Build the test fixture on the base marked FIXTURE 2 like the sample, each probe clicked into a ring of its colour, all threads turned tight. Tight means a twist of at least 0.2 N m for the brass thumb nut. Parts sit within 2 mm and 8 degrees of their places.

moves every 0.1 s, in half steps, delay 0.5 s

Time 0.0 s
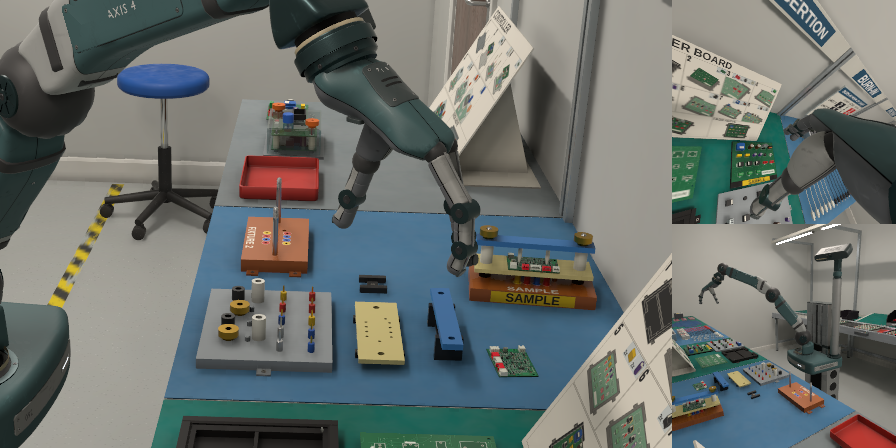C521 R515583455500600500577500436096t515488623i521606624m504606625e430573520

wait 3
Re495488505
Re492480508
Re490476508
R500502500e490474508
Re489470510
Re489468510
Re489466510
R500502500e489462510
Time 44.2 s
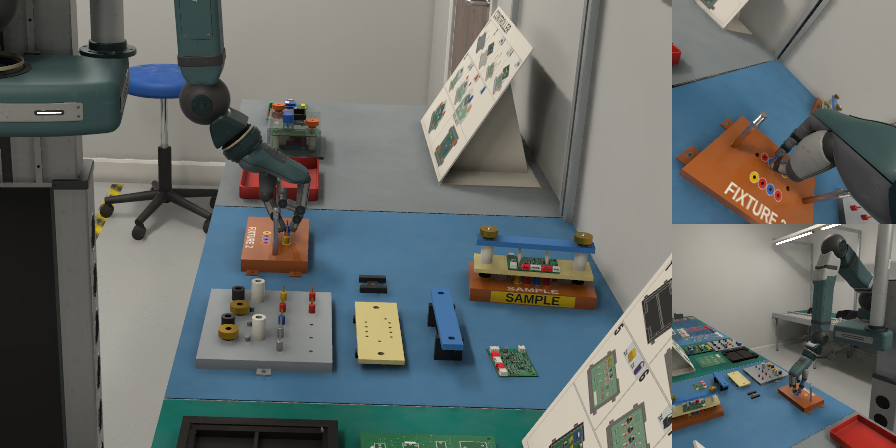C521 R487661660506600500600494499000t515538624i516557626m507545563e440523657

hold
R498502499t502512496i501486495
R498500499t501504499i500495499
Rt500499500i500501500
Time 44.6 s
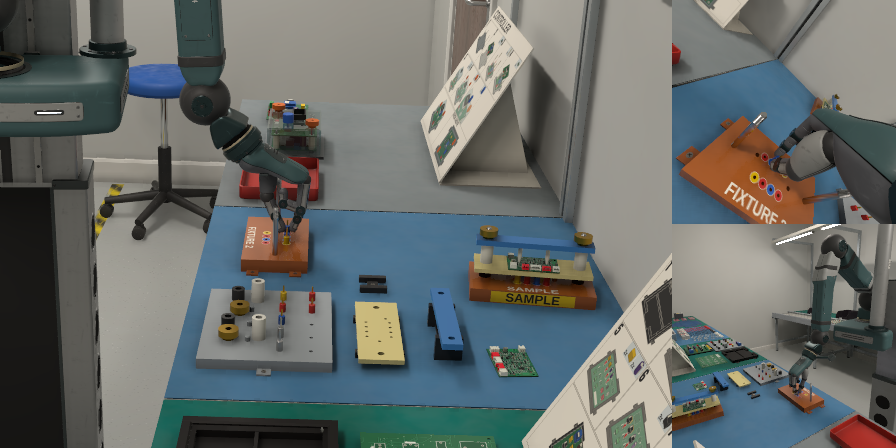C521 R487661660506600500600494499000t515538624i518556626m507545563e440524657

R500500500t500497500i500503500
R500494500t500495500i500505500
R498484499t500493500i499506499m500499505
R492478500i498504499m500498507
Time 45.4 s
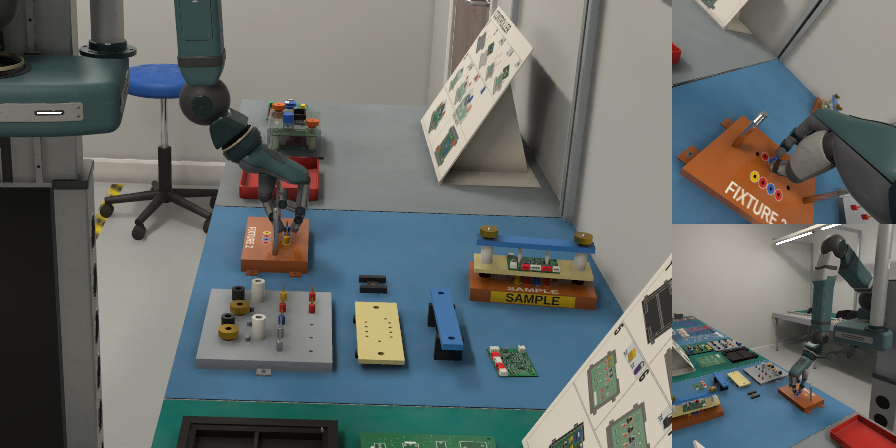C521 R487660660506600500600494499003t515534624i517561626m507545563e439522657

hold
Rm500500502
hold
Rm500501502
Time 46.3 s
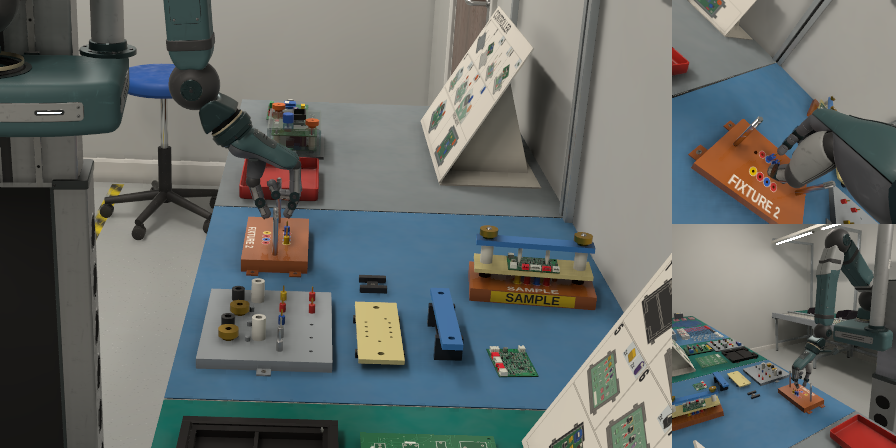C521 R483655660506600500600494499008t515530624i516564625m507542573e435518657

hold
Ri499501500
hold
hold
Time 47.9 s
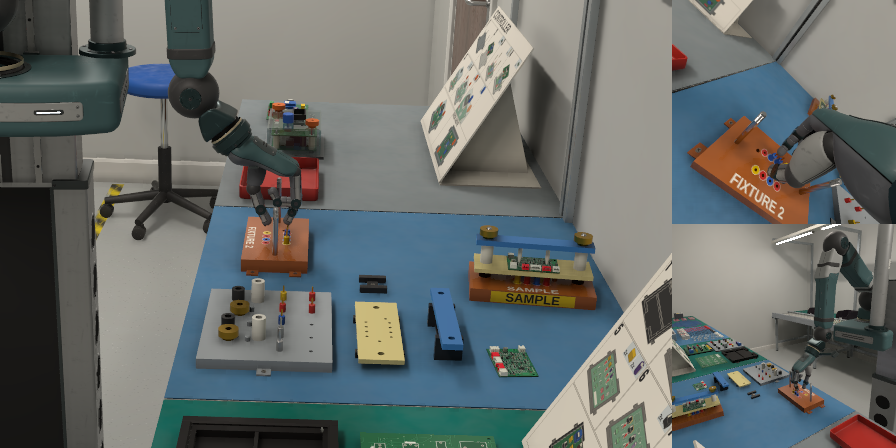C521 R483658660507600500600493498007t515530624i515562625m506543574e438520657

R498492499i499504501
R499470498
R501444490500502500500i500500499
R506428470500508500500i500498499
R516426448500514500500
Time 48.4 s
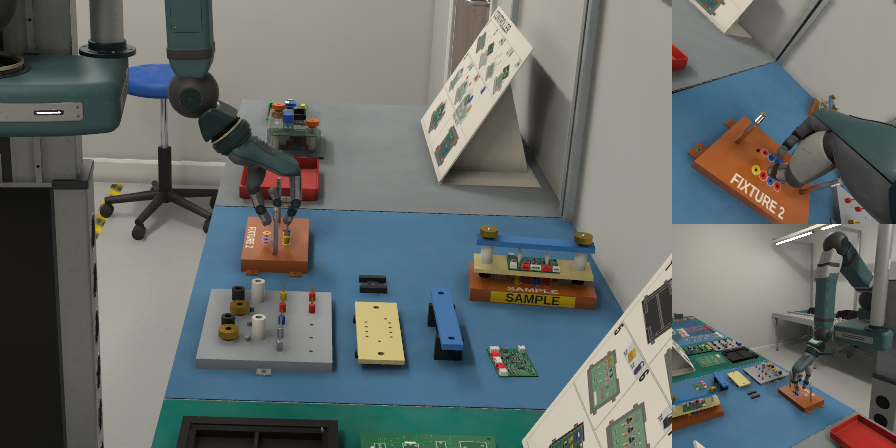C521 R483658660507600500600493498008t515530624i515563626m506543574e438520657

R523448421499520502500
R528474404499522502500
R530500396500524500500
R528518396500522500500
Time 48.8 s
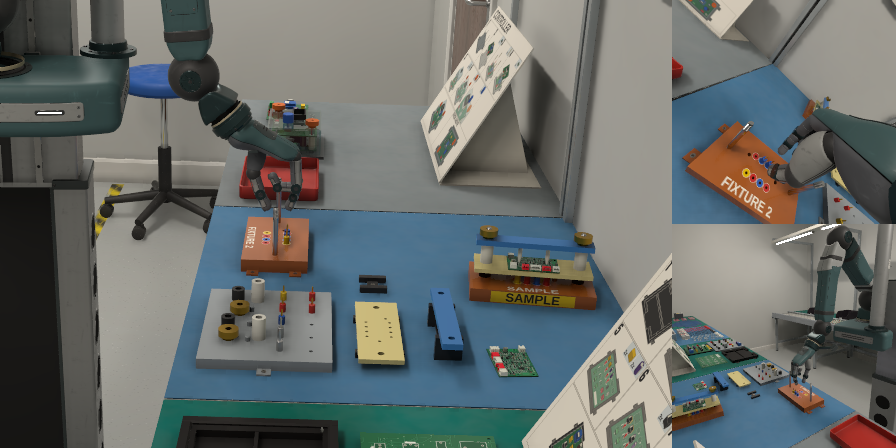C521 R484647657507600500600493495008t515530624i515564625m506543574e429512656

R526530395498522499500
R525538397498520499500
R524546401498518499500
R523552407498516499500
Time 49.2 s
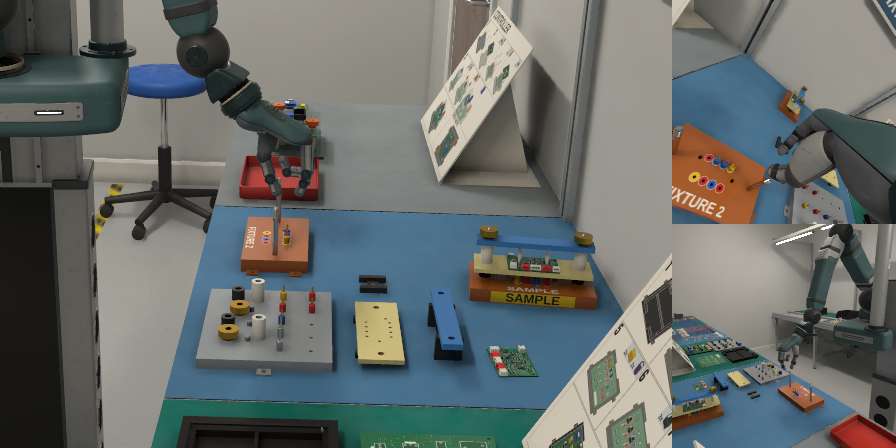C521 R489640642506600499598494482008t515530624i515563625m506543574e423508651

R519560422498514499500
R513562443498510499500
R506554469
R499542487499502498500
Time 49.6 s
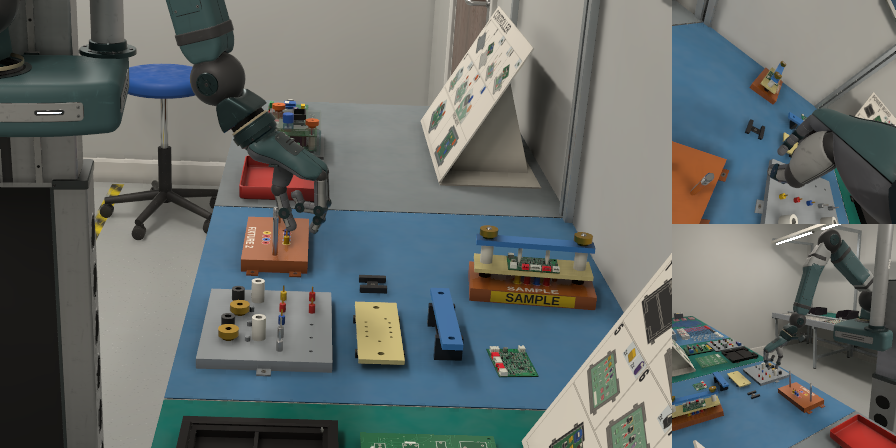C521 R494647620505600499594494466008t515530624i515563625m506543574e429514640

R497524497
hold
hold
hold
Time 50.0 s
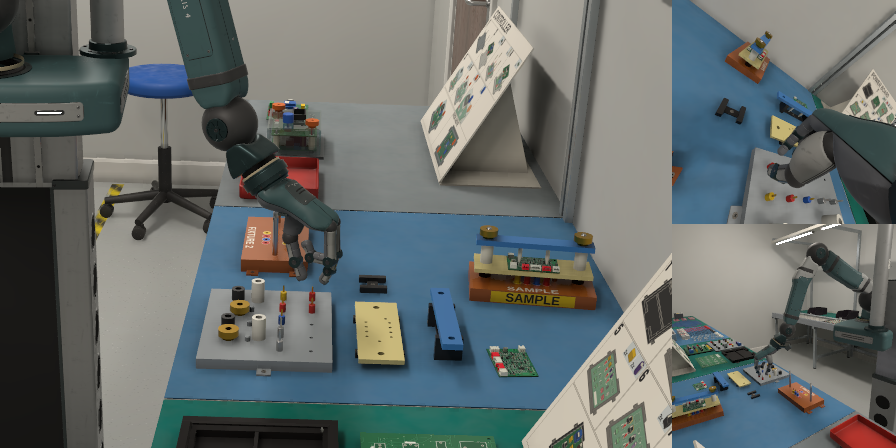C521 R498661605505600498591495458008t515530624i515563625m506543574e437528629

R500500500t500505500i500496500
hold
Rt500505500i500495500
Rt500505500i501495500
Rt500504500i501495500
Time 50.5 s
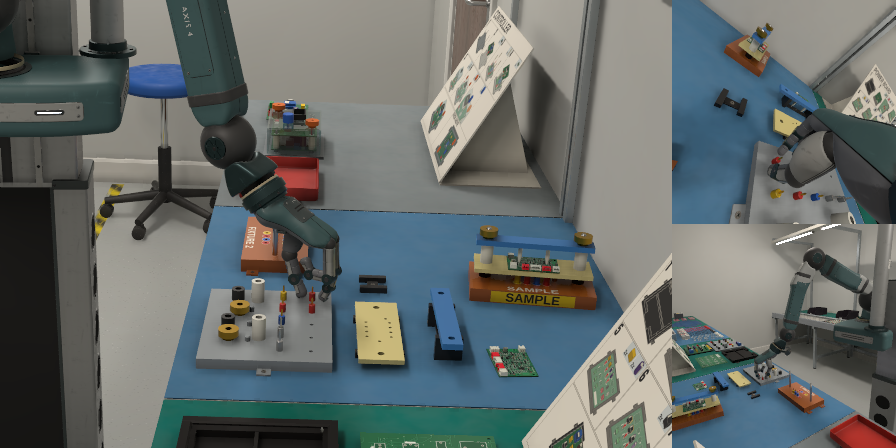C521 R498664605506600497590493458008t515530624i515563625m506543574e439531628

Ri501495500
Rt500504499i500496499
Rt501508497i501492497m500500498
Rt502512495i502489495m500500497
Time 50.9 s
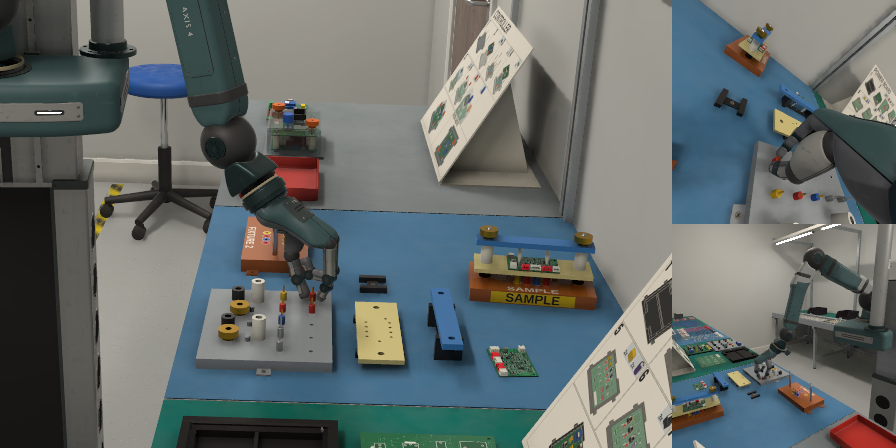C521 R498664605506600497590493458001t515535624i516559625m506543574e439531628

Rm500500497
R500492500t501513496i502488496m500500497
R500478500m500500497
R497466512500498500500m500500497
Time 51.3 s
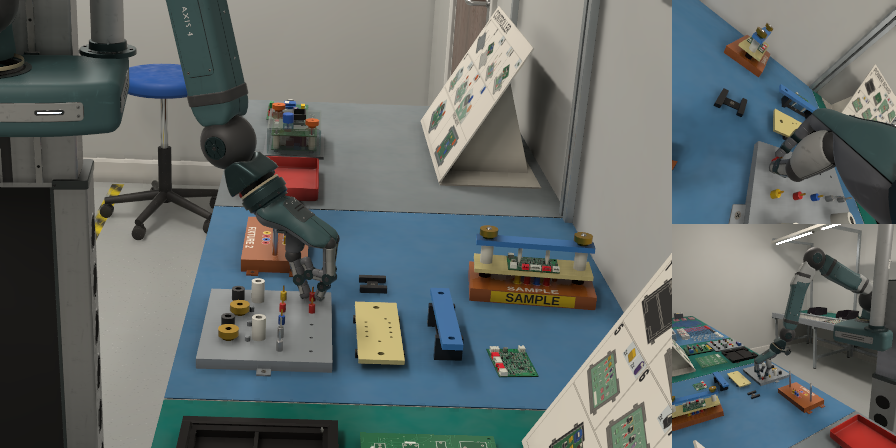C521 R498664605506600497590493458000t515537625i516556626m506543574e439531628

R494458531500494500500
R489456555500490500500t502512496m500500497
R487452573500486500500
R484452583500484500500
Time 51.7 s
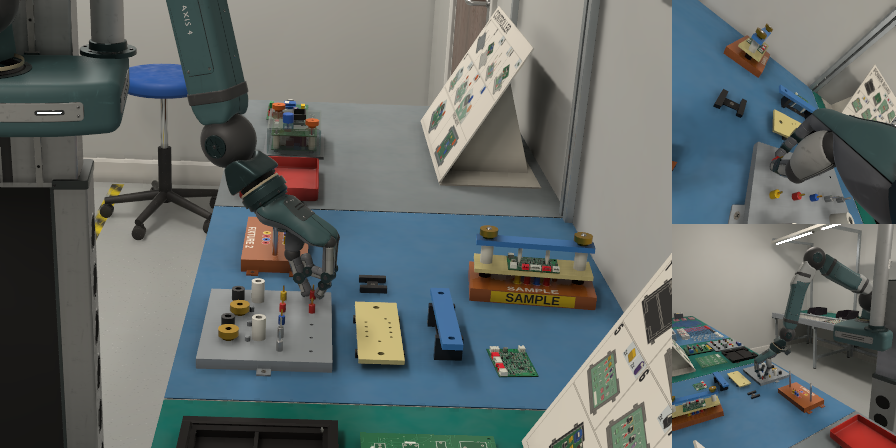C521 R498663605506600497591493458000t515537624i516556625m506544570e438530628

R483456589501482502500t503512496m500500497
R484462593501482502500
R483466597502480501500
R482474599500478500500m500501499
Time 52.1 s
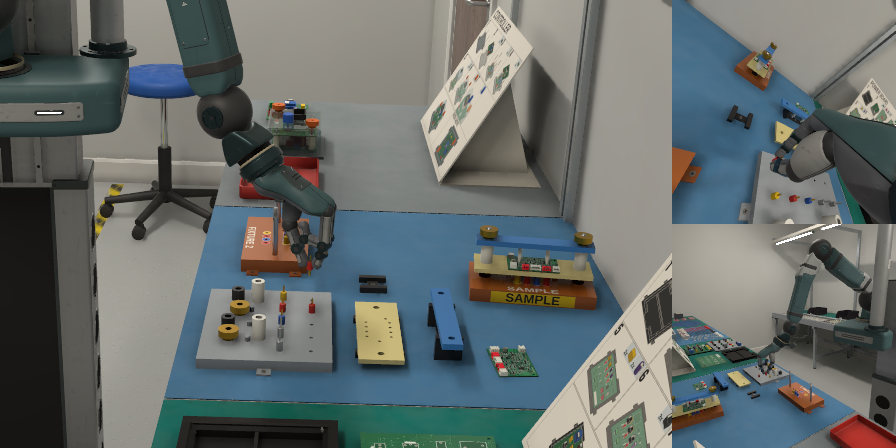C521 R496653614506600497593493463000t514538624i516556626m506544567e435523633

R484482599500478500500
R484500599502478501500
R485522597502478501500
R486546583502482501500
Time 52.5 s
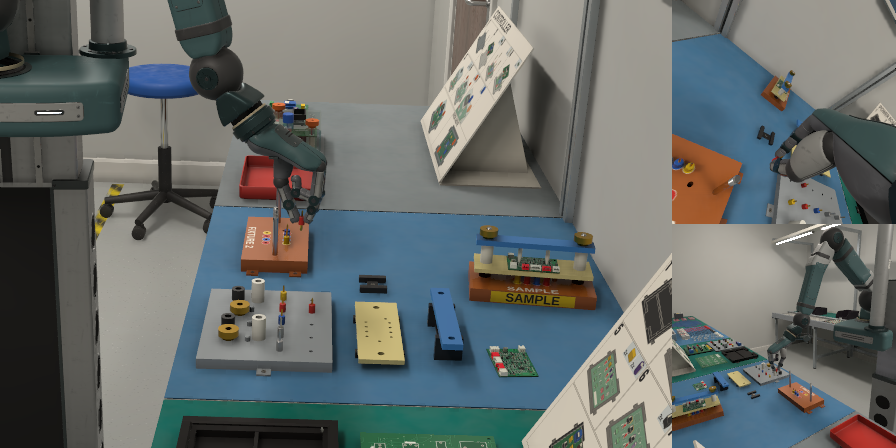C521 R493644632506600498597494476000t515538624i516556626m506544564e428513643

R491568558502488501500
R495570534500492500500
R498556516
R498532508
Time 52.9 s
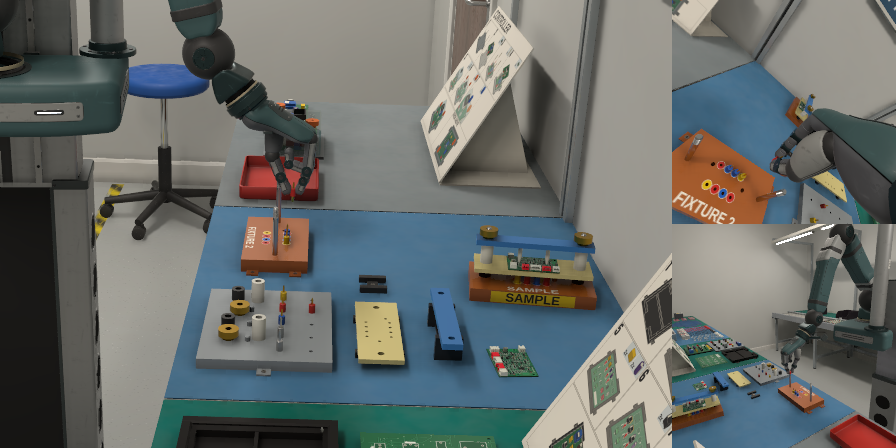C521 R489642653506600499600493493000t515538624i516556626m506545563e425509653

R497512503
hold
R500500500
hold
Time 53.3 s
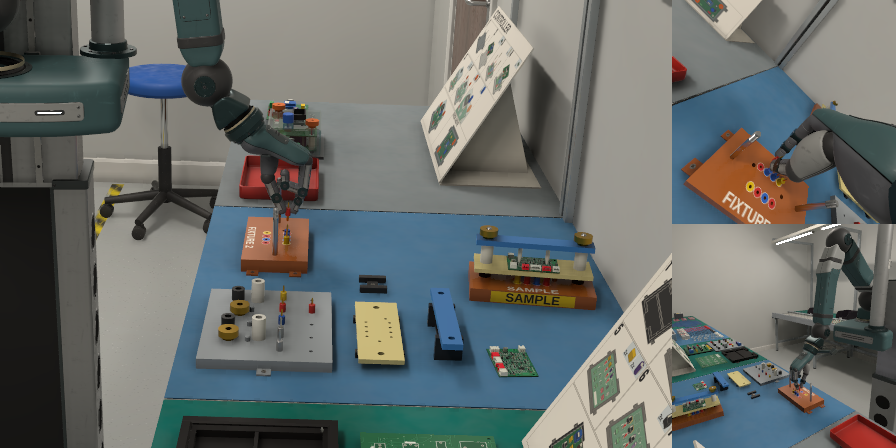C521 R487656663506600500600494501000t515538624i516556626m506545563e435517659

hold
R500502500
R500506500
R500508500
R500508500
R500508500
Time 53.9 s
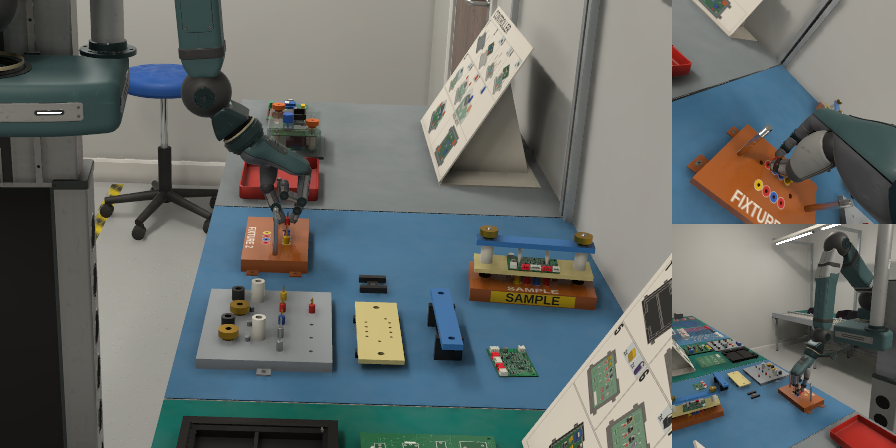C521 R487659664506600500600494501000t515538624i516556626m506545563e438521659

R498508499
hold
hold
hold
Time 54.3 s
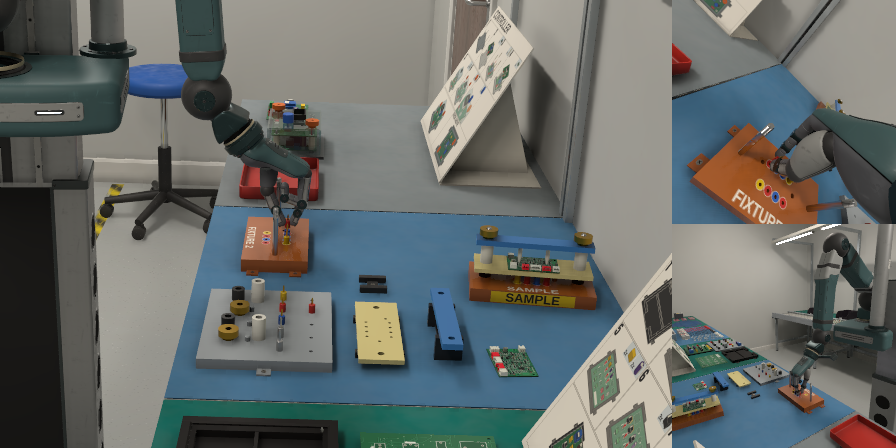C521 R487660664506600500600494501000t515538624i516556626m506545563e440523659

R500504500t504516495i503484494
R500506500t504517494i503483493
R498506499
R498508499
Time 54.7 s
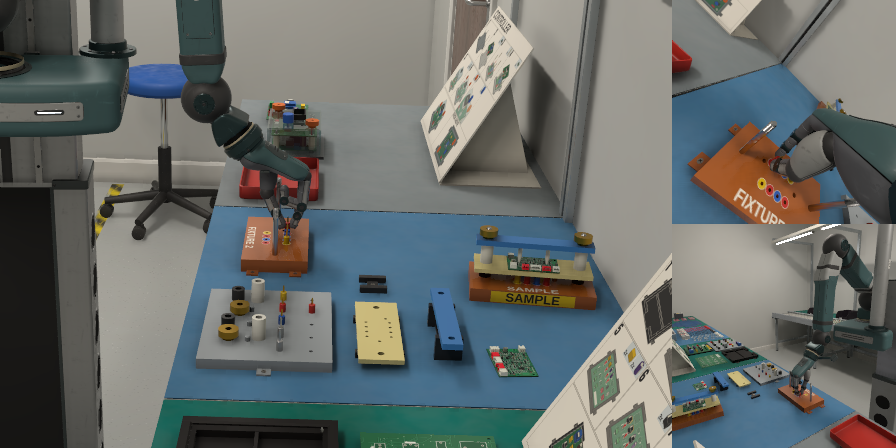C521 R487661664506600500600494501000t515538624i516556626m506545563e440523659

hold
hold
R498502499t503512496i501487495
R498500499t501504499i500496499
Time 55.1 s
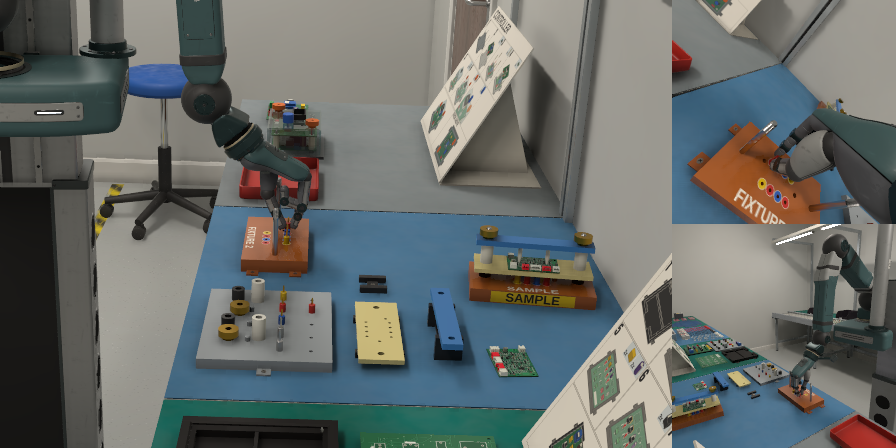C521 R487661664506600500600494501000t516538624i518556626m506545563e440523659

Rt500499500i500501500
R500500500t500497500i500503500
R500494500t500495500i500505500
R498486499t500493500i499506500m500500502
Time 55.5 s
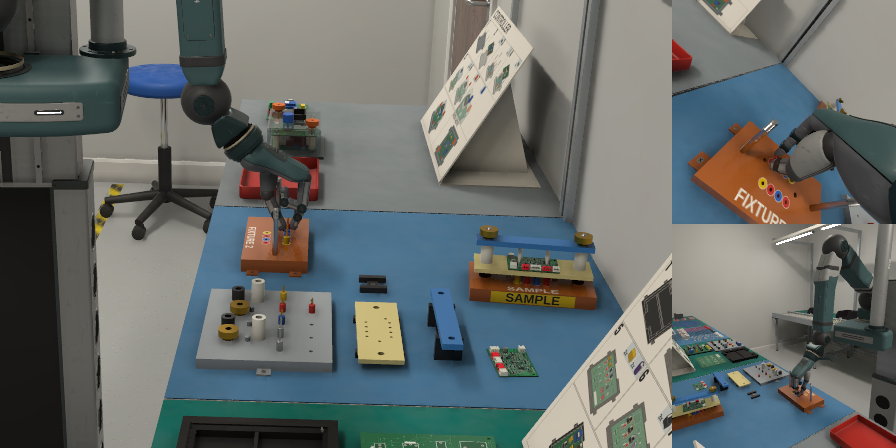C521 R487661664506600500600494501000t516538624i518556626m506545563e440524659

R492478500t500495500m500499507
R484474500i498502500m500499509
R481480501
R483488502m500500505
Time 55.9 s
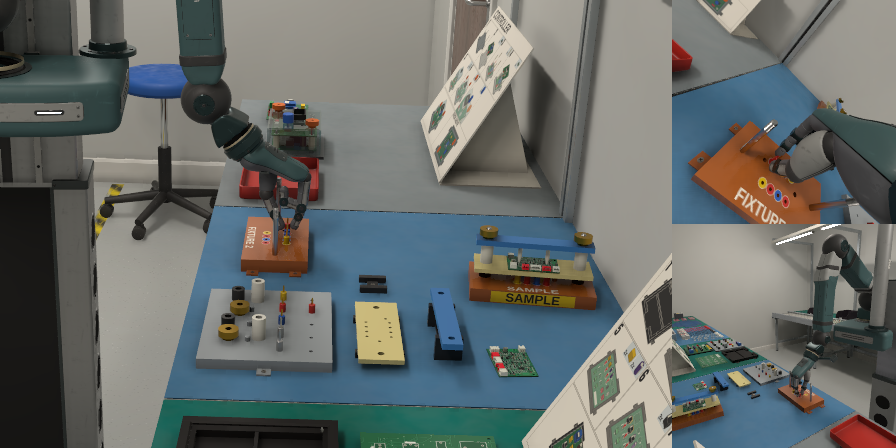C521 R487661664506600500600494501001t515536624i517559626m506545563e440523659

R489494501m500500502
Rm500500502
hold
hold
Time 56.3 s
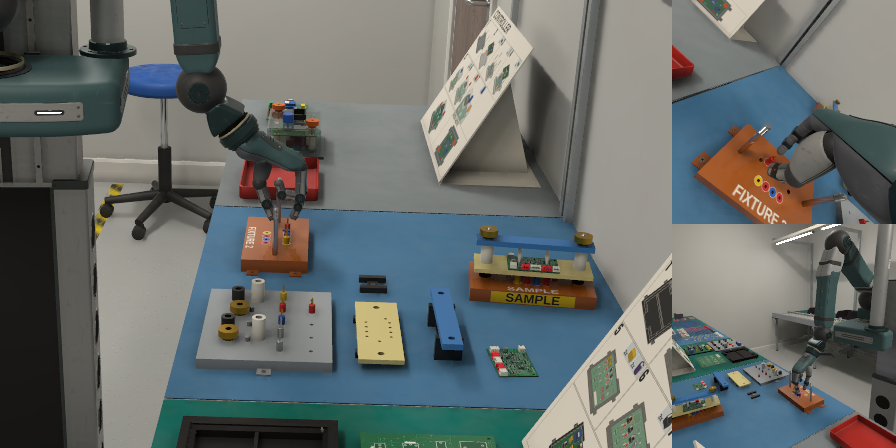C521 R484656664506600500600494501008t515530624i516564626m506544571e436519659

R500504500
R498506499
R498506499
R500506500500500500500
Ri500500499
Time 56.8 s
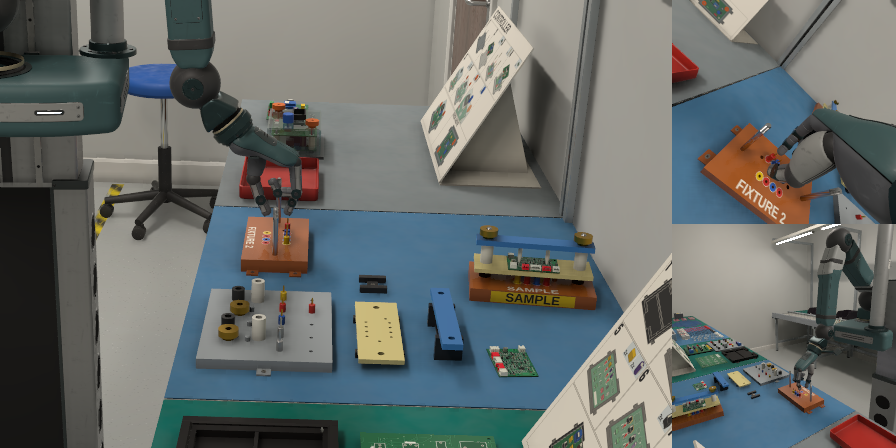C521 R483655664506600500600494501008t515530624i515564626m506543574e435518659

R500504500
hold
hold
hold
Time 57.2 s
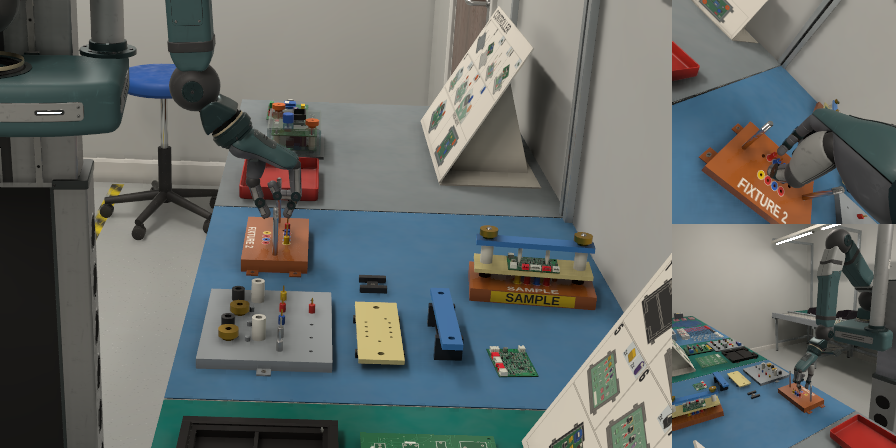C521 R483656664506600500600494501008t515530624i515563626m506543574e436519659

R500496500
R500492500i499501501
R500492500
hold
Ri500499500
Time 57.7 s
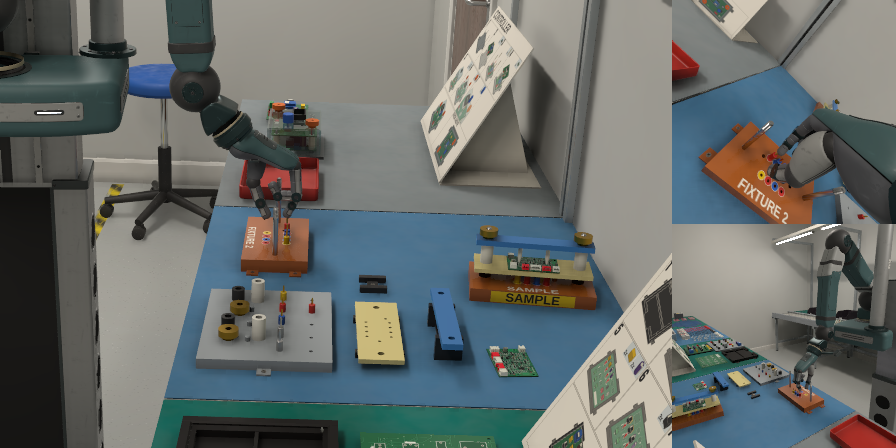C521 R483657664506600500600494501008t515530624i516563625m506544574e436519659

hold
hold
R498504499
R498506501
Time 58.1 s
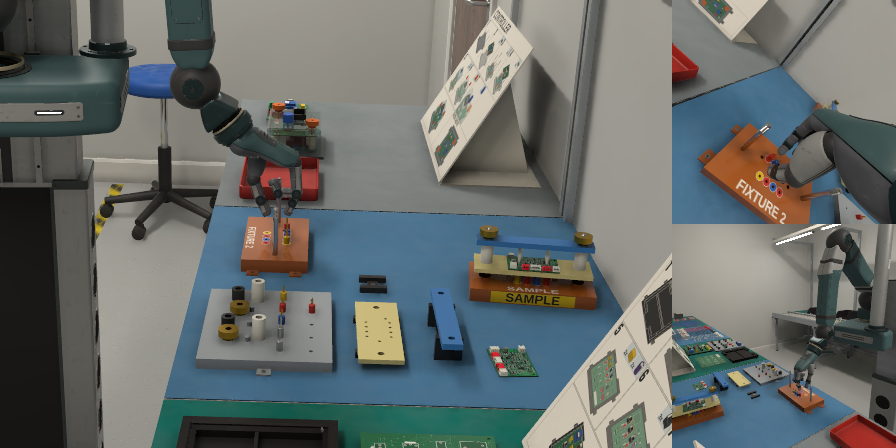C521 R483655664506600500600494501008t515530624i515564626m506544574e435518659

R498506501
R500506500
hold
R502504499i500501500
hold
Ri500502500
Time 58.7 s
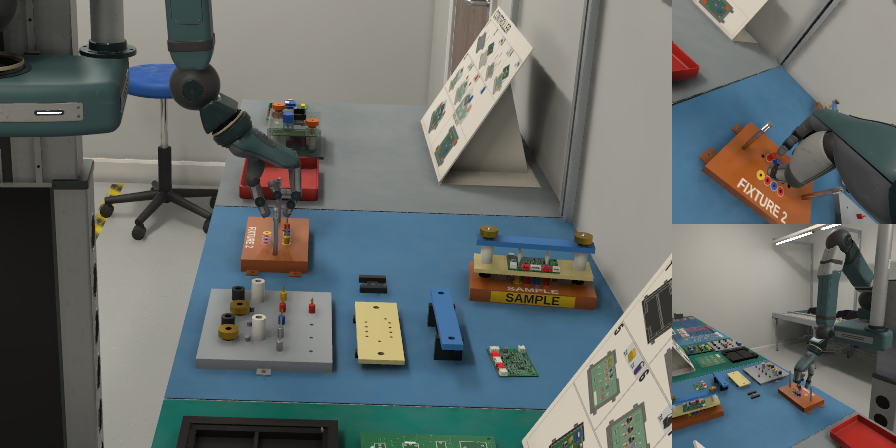C521 R483656664506600500600494501008t515530624i515563626m506544574e436519659

Ri500503500
hold
Ri499503501
R500496500i499503501
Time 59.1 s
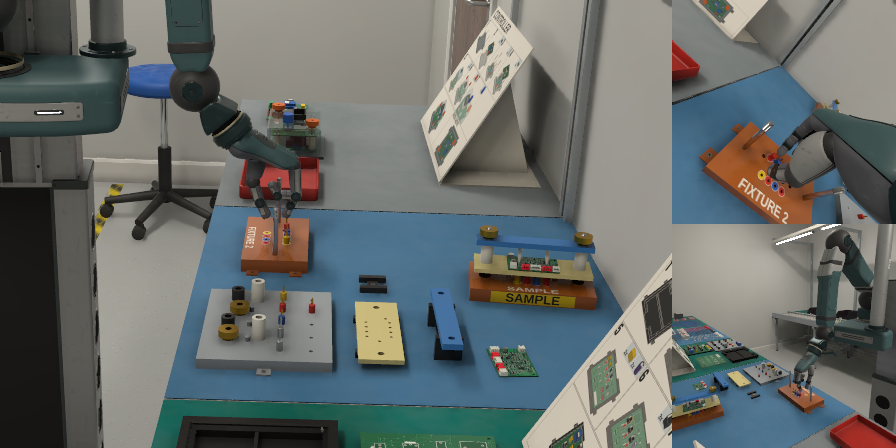C521 R483657664506600500600494501007t515530624i515562625m506544574e436519659

R500492500
R500494500i500501500
Ri500499500
hold
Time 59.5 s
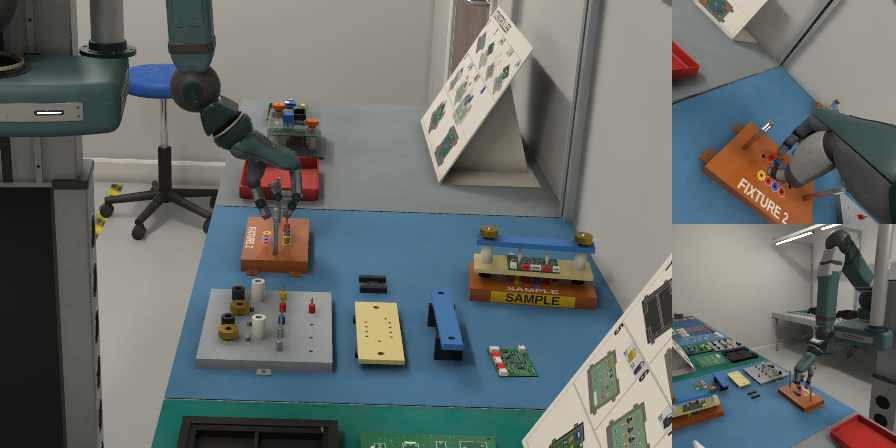C521 R483657664506600500600494501008t515530624i516563625m506544574e437519659

hold
R498502499
R496504501
R498506501
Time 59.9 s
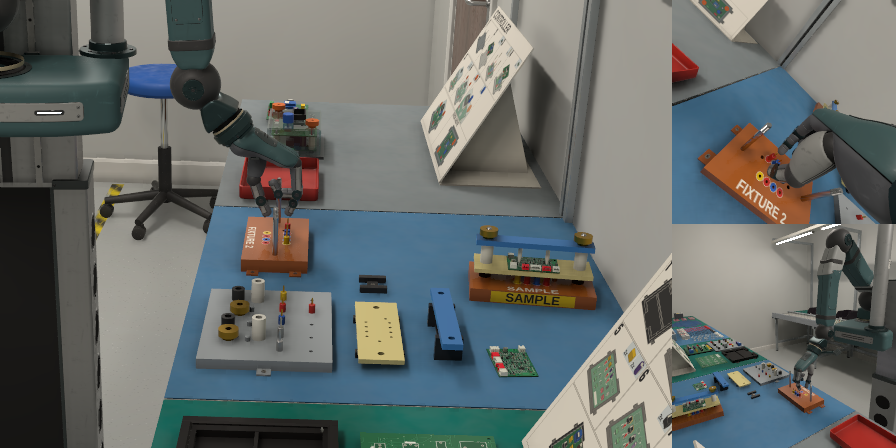C521 R483656664506600500600494501009t515530624i515564626m506544574e436518659

hold
R500504500
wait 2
R500494500
R500490500
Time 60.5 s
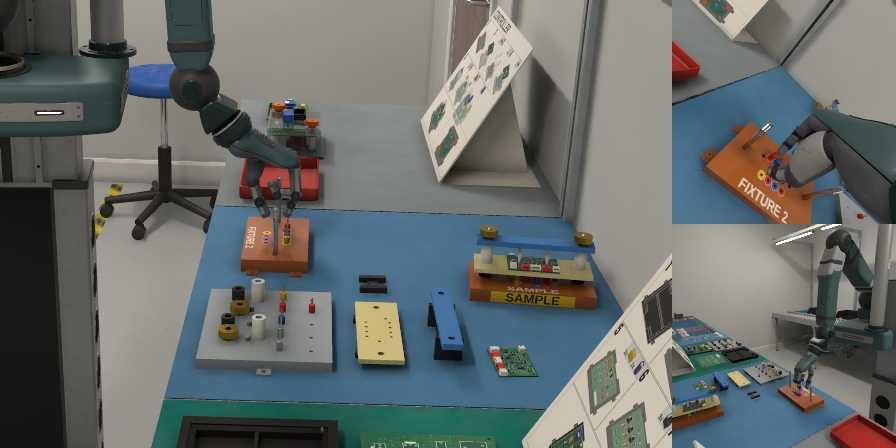C521 R483656664506600500600494501008t515530624i515564625m506544574e436519659

R498492499
hold
hold
hold
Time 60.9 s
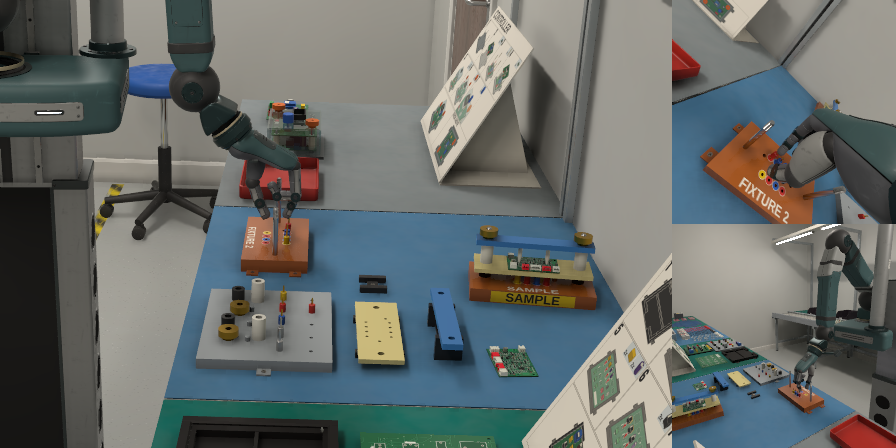C521 R483657664506600500600494501008t515530624i515563625m507544574e436519659

R502502501
R503504503499500502500
R501506502
R500506500500500500500
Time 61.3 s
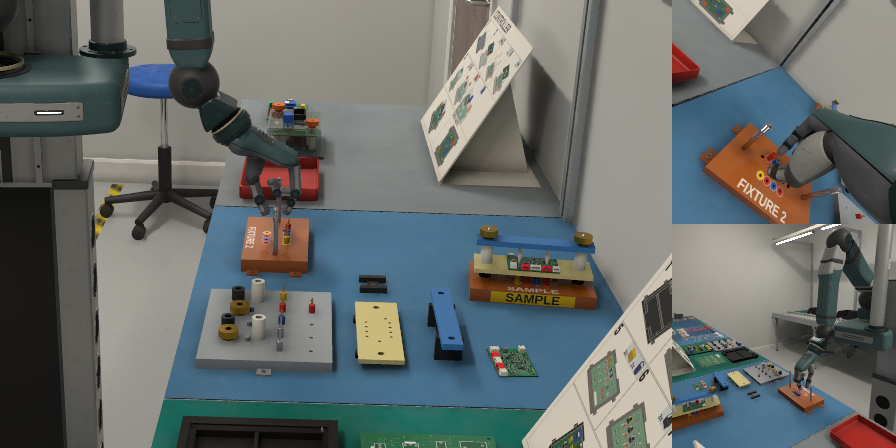C521 R483655664506600500600494501008t515530624i515564625m506544574e435518659

R501502498
R501500498
R501500498
hold
hold
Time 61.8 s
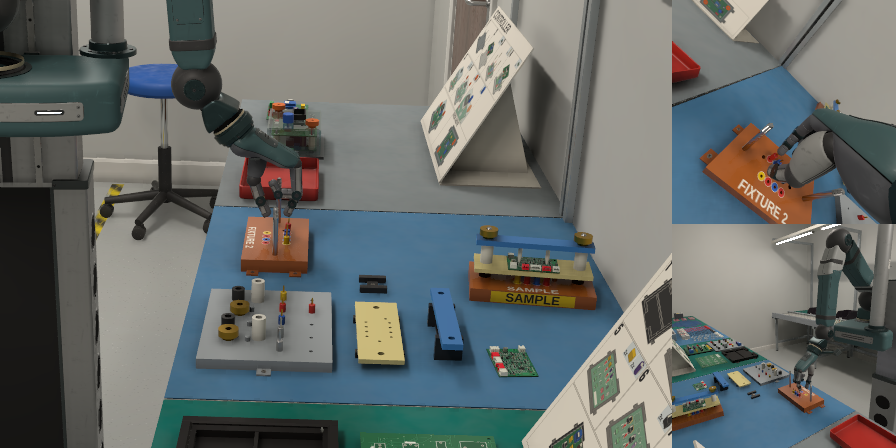C521 R483656664505600500600495502008t515530624i515563625m507544574e436519660

R500494500
R500490500
R500492500
hold
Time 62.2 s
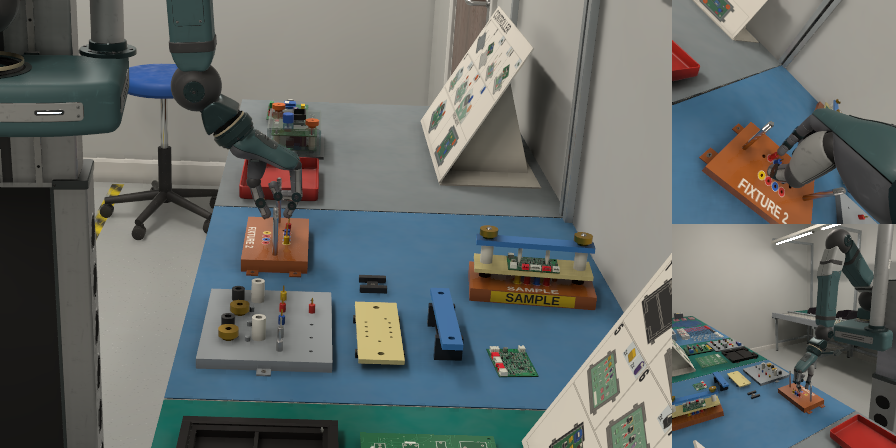C521 R483657664506600500600494501008t515530624i515563625m507544574e436519659

hold
R501504498
R503508497501502498500
R503508497
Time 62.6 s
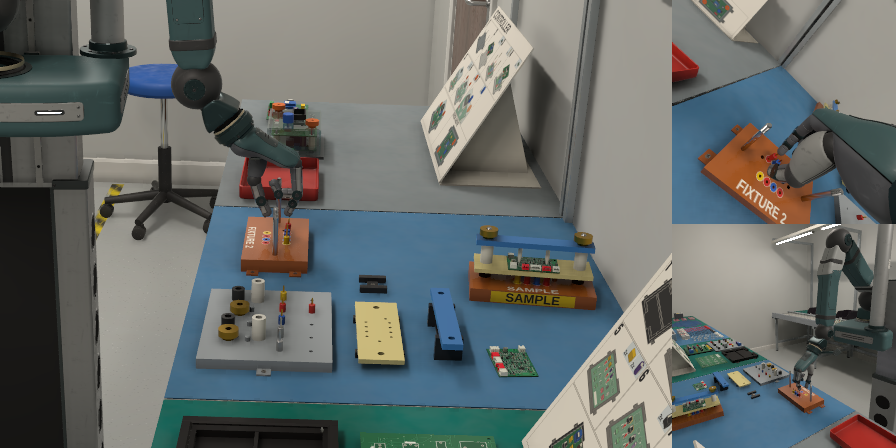C521 R483655664506600500600494501008t515530624i515563625m507544574e435518659

R501506498500500500500
R498504501
R495504503
R495504503
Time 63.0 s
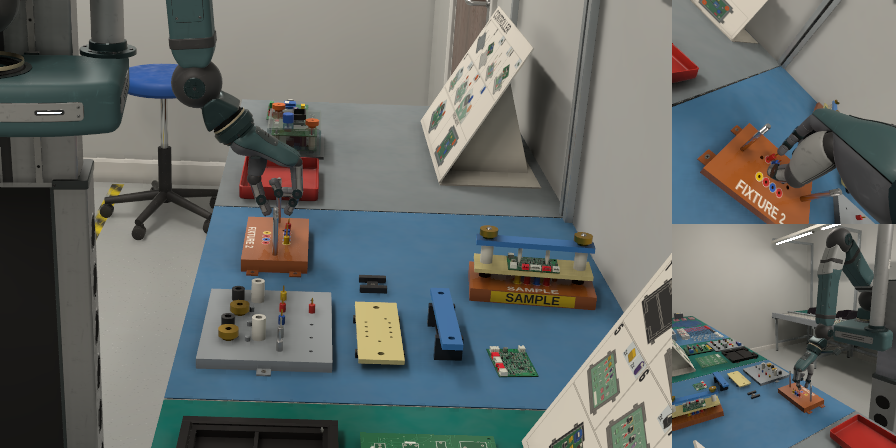C521 R483655664506600500600494501008t515530624i515563625m506544574e435518659

hold
hold
hold
R498508501
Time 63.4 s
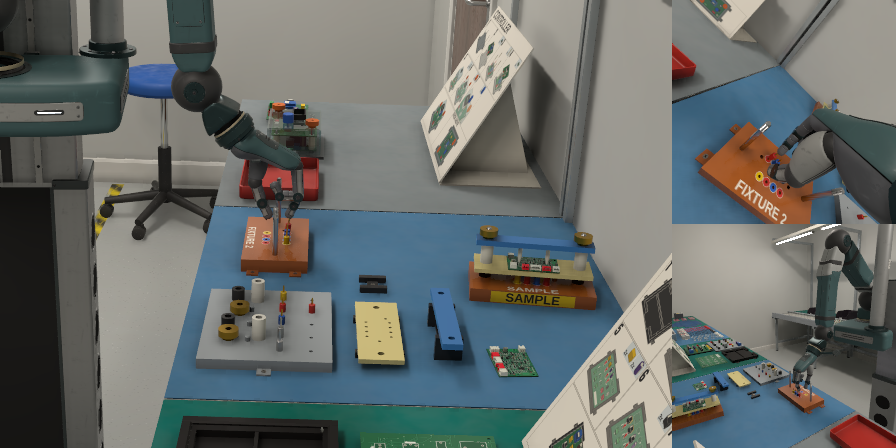C521 R484656663506600500600494501008t515530624i515563625m507544574e436519659

R498512501
R498516499
R498520499
R498520499
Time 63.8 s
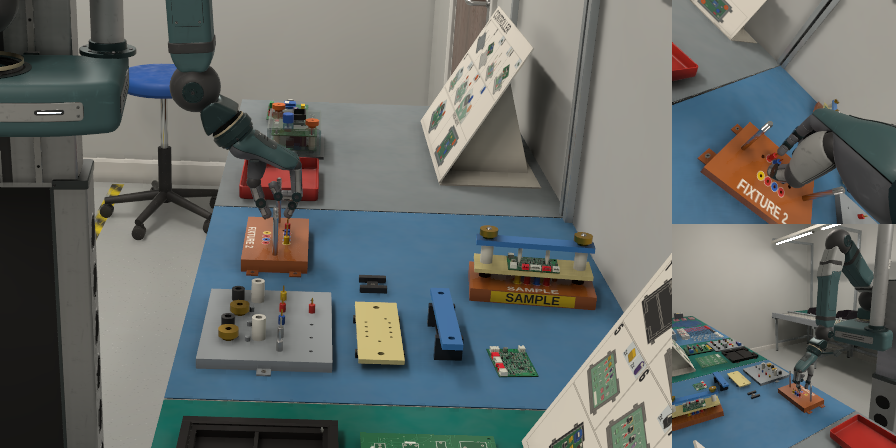C521 R483656664507600500600493501008t515530624i515563625m506544574e436519659

Ri500503501
Ri499504502
Ri499505502
R498510501t500496500i499510502
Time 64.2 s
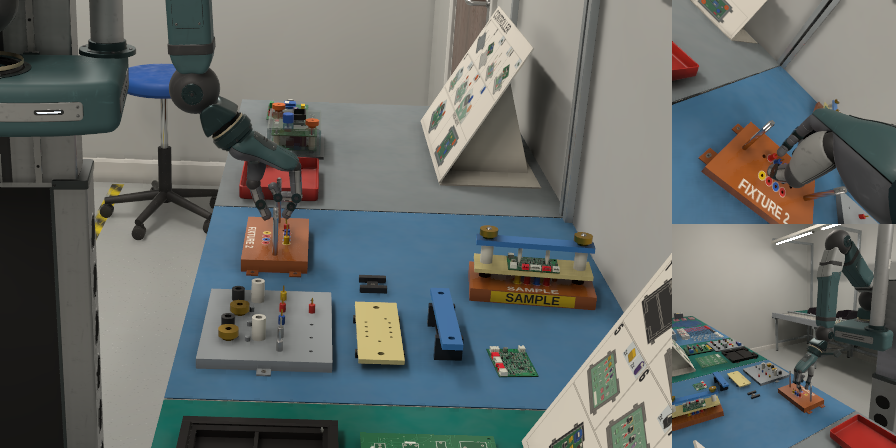C521 R483657664507600500600493501007t515530624i516561624m506544574e437520659

R498504499i499511501
R498492499t500497500i499511501
R500470500i500508500
R497450495500502500500i500499500
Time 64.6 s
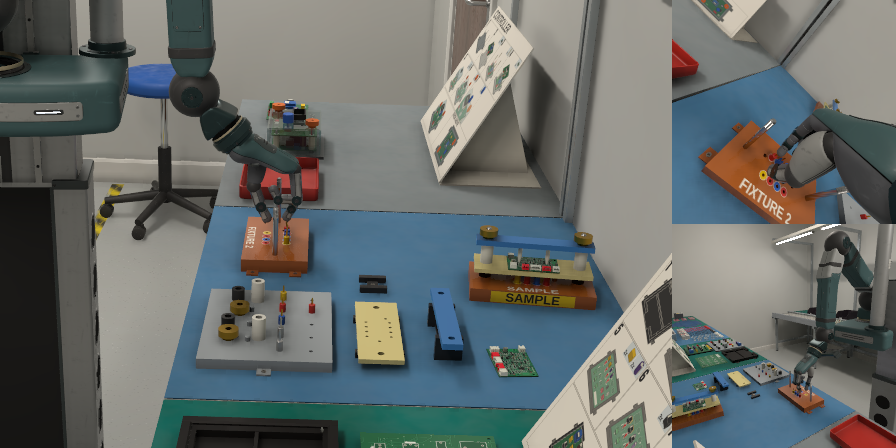C521 R483658664507600500600493501007t515530624i516561625m506544574e438521659

R492442469504512501500i500496499
R490444444506524500500
R488458429509530498500i500497500
R486476422509532498500
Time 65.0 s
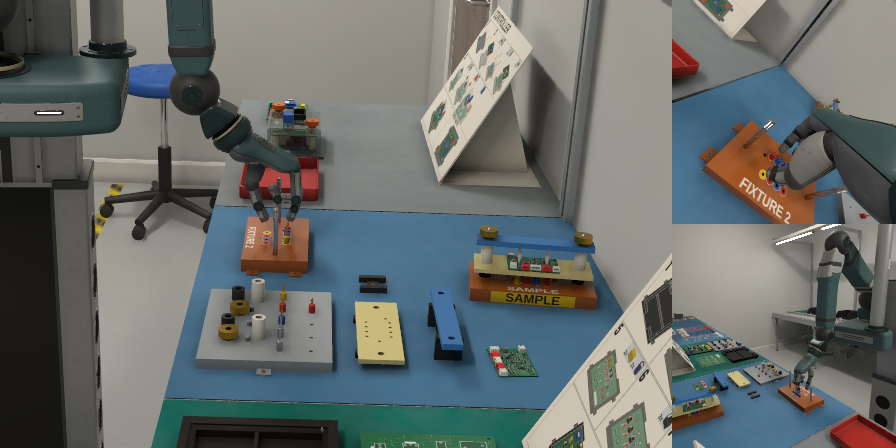C521 R483657664506600500600494501016t515526624i515571626m506544574e435518659

R484488419509534498500i500499500
R487494418509534496500
R485498417507532496500
R483502417507532498500
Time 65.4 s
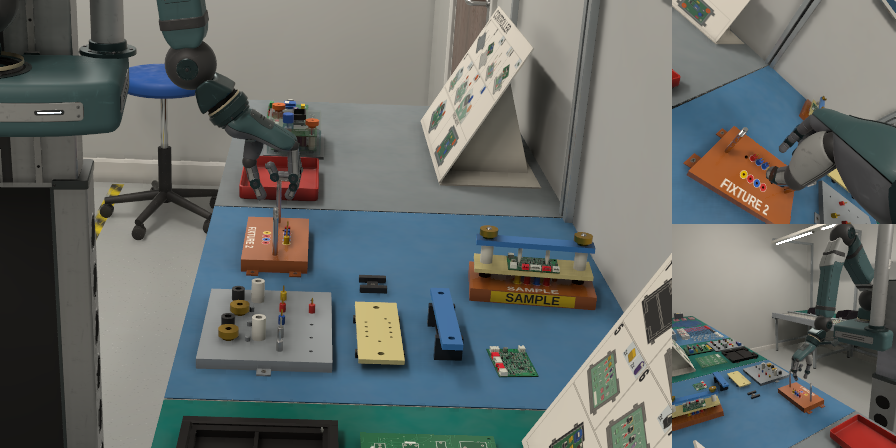C521 R482646658507600503599493492015t515526624i515569625m507544574e427510656

R483506417507534496500
R483510415507534496500
R483516415507532496500
R483522415508532494500
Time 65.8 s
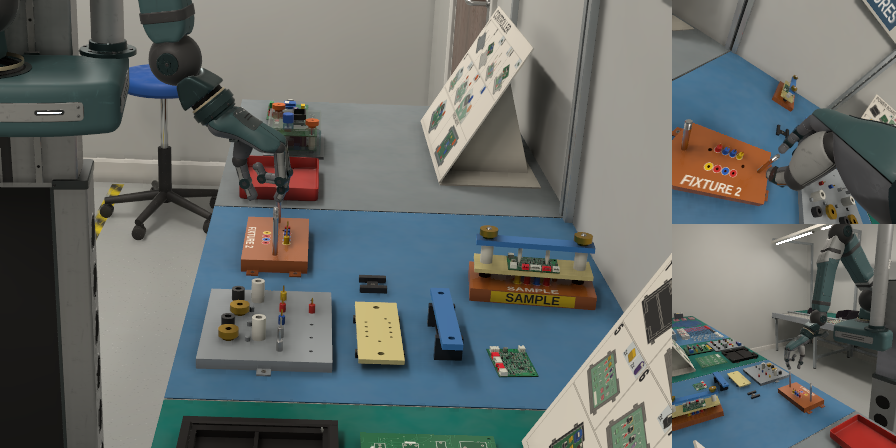C521 R479642641510599508594493466014t515526624i515567626m507544574e422507648

R483534417508532494500
R483542423505530495500
R487542447503520497500
R491536473501510498500
